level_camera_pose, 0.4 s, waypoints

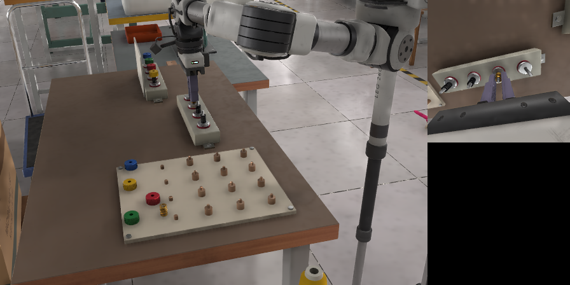R -74 471 1185, 1 100 0, -23 0 97, 13. Base. Camera 527, -2 46 89, 100 4 0
R482618546501600500477500597013 B500500500

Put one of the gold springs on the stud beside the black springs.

R482618546501600500477500597028
